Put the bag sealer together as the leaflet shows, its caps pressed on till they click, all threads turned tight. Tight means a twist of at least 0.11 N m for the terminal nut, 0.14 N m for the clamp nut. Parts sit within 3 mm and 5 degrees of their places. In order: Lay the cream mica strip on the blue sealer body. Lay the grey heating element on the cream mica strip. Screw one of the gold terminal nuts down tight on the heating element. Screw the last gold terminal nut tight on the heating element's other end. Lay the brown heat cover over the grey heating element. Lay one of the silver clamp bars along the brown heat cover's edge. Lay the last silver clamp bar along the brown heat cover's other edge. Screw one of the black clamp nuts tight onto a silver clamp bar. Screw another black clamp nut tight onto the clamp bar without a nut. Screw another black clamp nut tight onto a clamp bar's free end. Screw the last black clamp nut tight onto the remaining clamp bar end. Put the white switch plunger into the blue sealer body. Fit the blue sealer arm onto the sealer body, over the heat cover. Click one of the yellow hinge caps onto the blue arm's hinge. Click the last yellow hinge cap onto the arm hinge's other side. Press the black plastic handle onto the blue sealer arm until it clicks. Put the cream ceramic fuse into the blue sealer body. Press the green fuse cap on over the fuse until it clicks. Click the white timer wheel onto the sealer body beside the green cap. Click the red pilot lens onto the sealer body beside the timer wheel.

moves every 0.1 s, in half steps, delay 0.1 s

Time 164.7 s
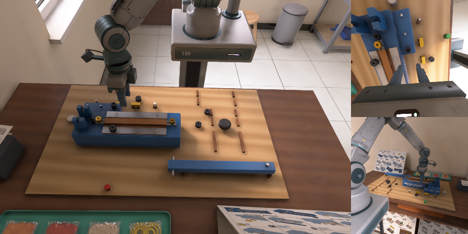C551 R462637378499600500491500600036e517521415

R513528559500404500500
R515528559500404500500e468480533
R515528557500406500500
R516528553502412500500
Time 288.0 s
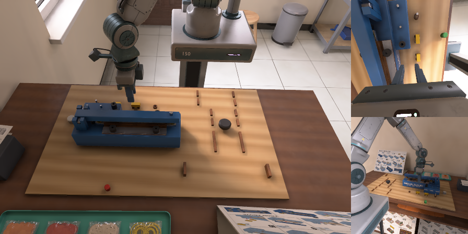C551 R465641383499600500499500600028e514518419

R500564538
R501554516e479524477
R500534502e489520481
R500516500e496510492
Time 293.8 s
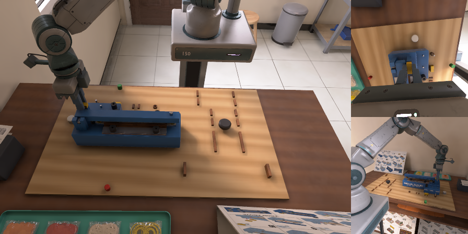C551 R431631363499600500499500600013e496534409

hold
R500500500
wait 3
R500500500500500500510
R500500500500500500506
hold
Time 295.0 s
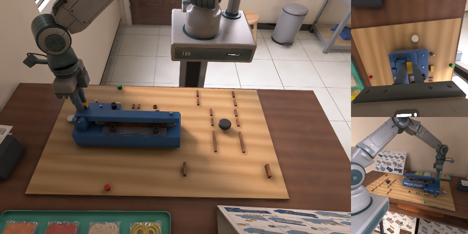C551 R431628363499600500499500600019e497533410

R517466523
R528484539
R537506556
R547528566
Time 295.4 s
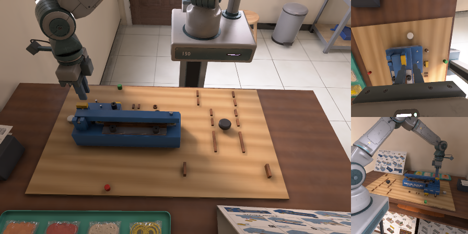C551 R436625371499600499499501600019e501525415

R553556575
R551574572
R543578562
R532570544
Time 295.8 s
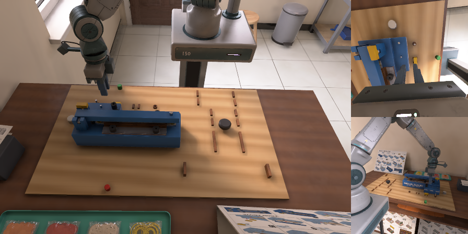C551 R446638385499600499499501600019e504521418

R517562523
R504548508
R500526502
hold
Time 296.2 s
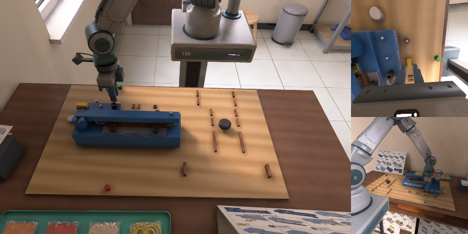C551 R448648388499600500499500600019e501525416

hold
R500514498
R498528498
R500534500
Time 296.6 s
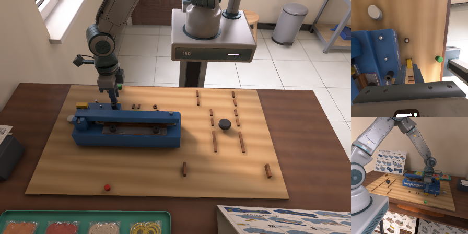C551 R448651388499600500499500600019e500526415

R500530500
R500522500
R500514498
R500506500
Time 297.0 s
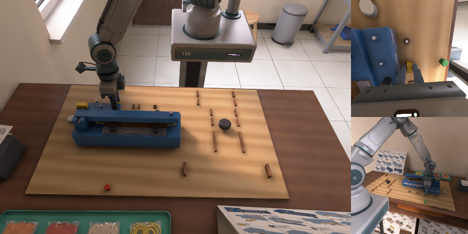C551 R448656388499600500499500600019e498529413

hold
hold
R500500500500500500487
hold
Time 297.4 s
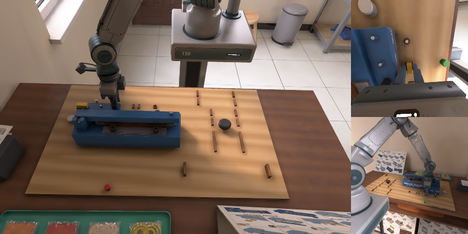C551 R448656388499600500499500600013e498529413

hold
hold
R500488500
R500470502
R500446500
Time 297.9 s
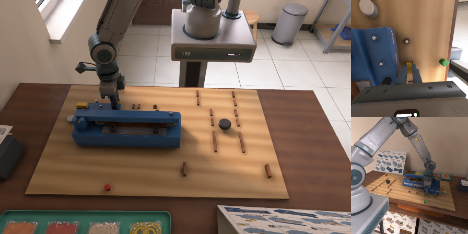C551 R448654388499600500499500600013e499527414

R500426498
R493416484
R482420459
R469424436
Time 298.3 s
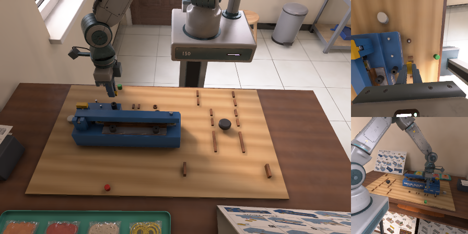C551 R446637384499600499499501600013e504521418

R462424422
R464432420
R465452426
R462478422
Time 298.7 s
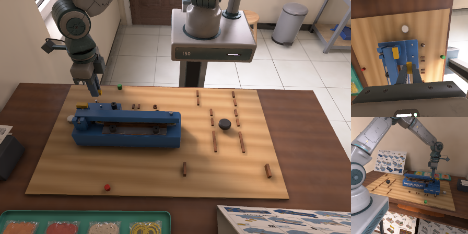C551 R439623368499600500499500600013e503525414

R458502414
R462520420
R473530443
R487524469
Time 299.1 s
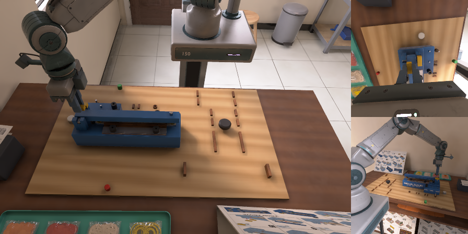C551 R432626353500600500499500600013e496538406

R494512490
hold
R500500500
hold
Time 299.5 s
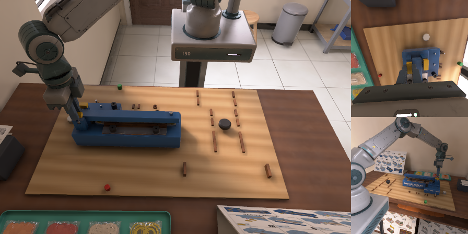C551 R431628351499600500499500600013e495540405

R500502500
R500504500
R500508500
R500510500
R500508500
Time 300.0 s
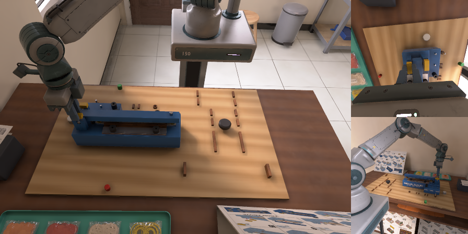C551 R431629351499600500499500600013e495541405

R500506500
R500504500
R500504500
hold
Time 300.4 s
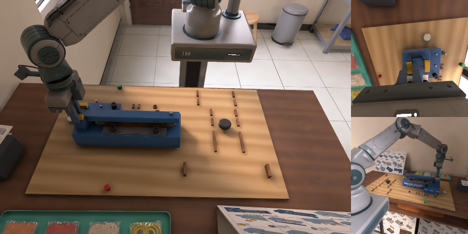C551 R431630351499600500499500600013e494541405

R502502500
hold
R500500500
hold
R500502500
R500506500
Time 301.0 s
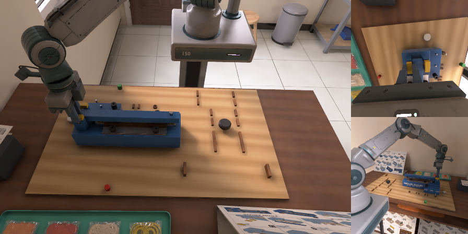C551 R431631351499600499499501600013e494541405

R500510500
R500514500
hold
R500514500
R500510500
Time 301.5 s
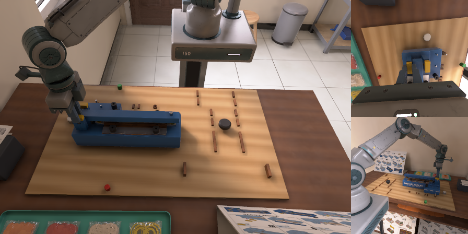C551 R431631351499600499499501600013e494541405

R500506500
R500502500
R500498500
R500496500
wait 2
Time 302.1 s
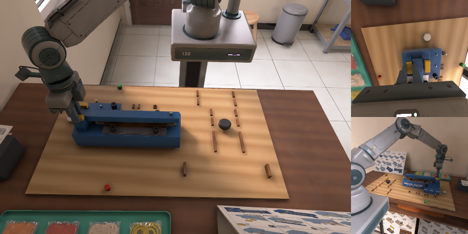C551 R431631351499600500499500600013e495541405

R500496500500500500510
R500496500500500500509
hold
hold
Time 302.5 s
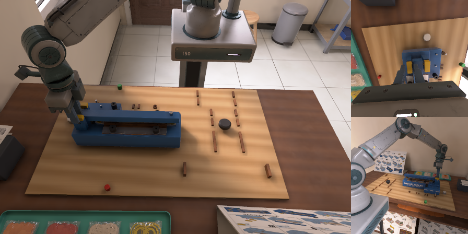C551 R431630351499600500499500600022e495541405

R500490500
R502470502
R512460503
R530468505
R558484507500500500534e548464508
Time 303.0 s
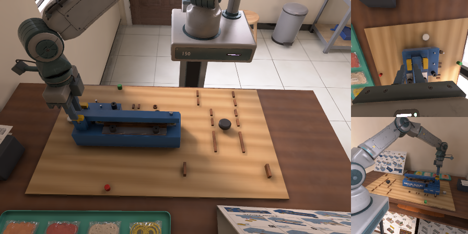C551 R433624351499600499499501600022e497537407

R590494512e568454511
R614496513
R625496516
R627498518
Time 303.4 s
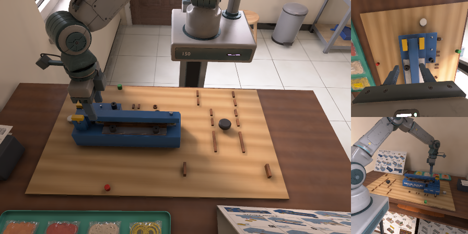C551 R452623354499600499499501600056e513526411

R629500518
R629500516
R629500516
R629500516
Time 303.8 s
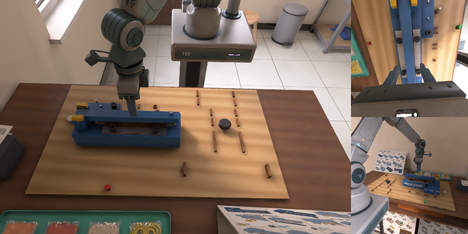C551 R479623358499600499499501600056e528517419

R625498518
R619510516
R611528515
R610546513500500498500
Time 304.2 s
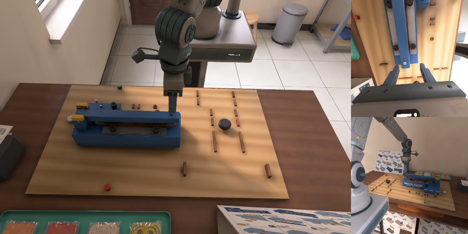C551 R505624362499600499499501600056e539513425

R612554513
R613558515
R613558515
R602556513
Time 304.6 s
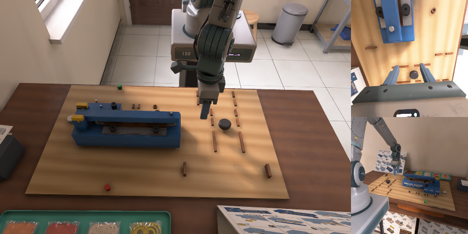C551 R529636365500600499499501600056e549515425

R584550510e549522490
R556546507
R526546503
R506538502
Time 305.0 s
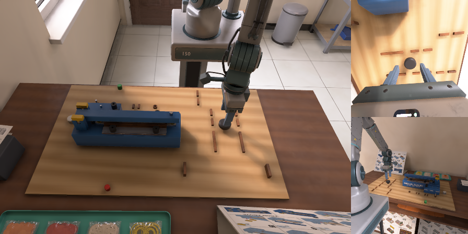C551 R545647367500600499500501600056e557521421

hold
hold
R500498500
hold
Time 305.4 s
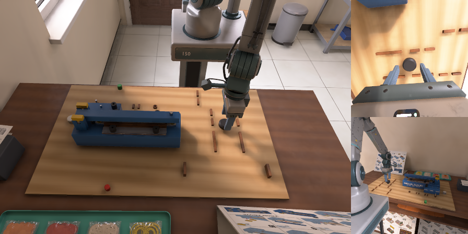C551 R545650367500600499499501600056e557522420

R500508500
R500522500
R498530500
R498526498
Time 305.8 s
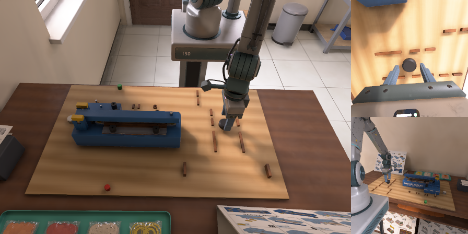C551 R545653367500600499499501600056e557524417

R500516500
hold
hold
hold
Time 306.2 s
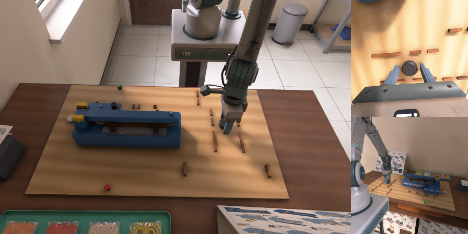C551 R545656367500600499499501600056e557525416

R498500500500500500475
hold
hold
hold
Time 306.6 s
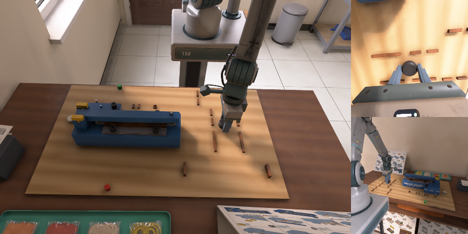C551 R544656367500600499499501600041e557525416

R500492500
R500476500
R486460497
R464450494
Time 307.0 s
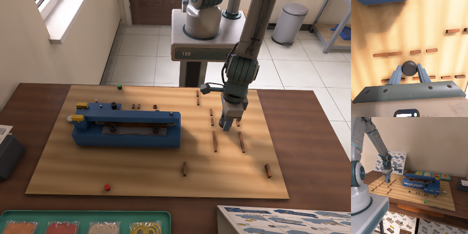C551 R544652367500600499499501600041e556522419

R441442487
R423432484
R413428482
R409426482
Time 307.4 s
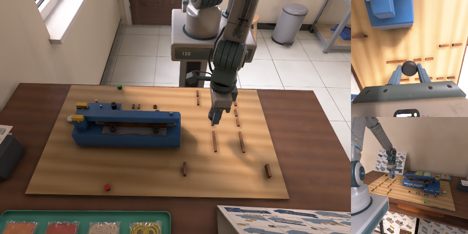C551 R529638364500600499499501600041e548516423

R409428482
R411430482
R413444482
R419464482
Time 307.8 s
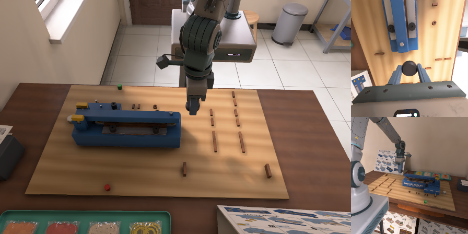C551 R510624360500600499499501600041e540513425

R433488485
R452506490
R472512495
R490508498
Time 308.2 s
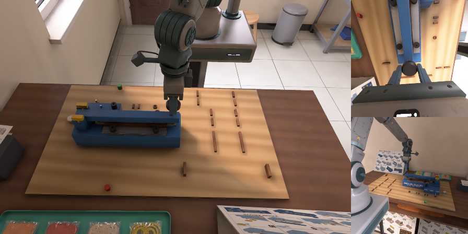C551 R499623357500600499499501600041e535515421

hold
hold
R500500500
R500502500
R500506500
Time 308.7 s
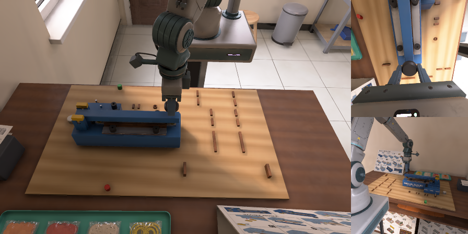C551 R499624357500600499499501600041e535516421

R500510500
R500510500
R500510500
R500508500
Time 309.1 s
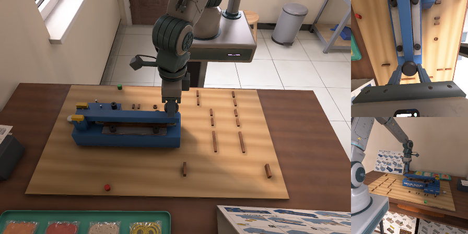C551 R499626357500600499499501600041e535516420

R500510500
R500510500
R500508500
R500506500
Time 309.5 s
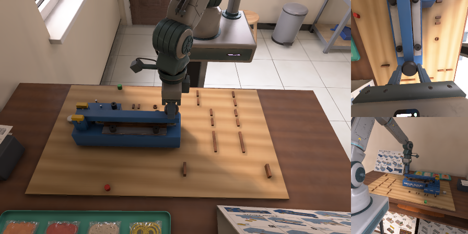C551 R499628357500600499499501600041e535517419

hold
hold
hold
R500506500
R500512500
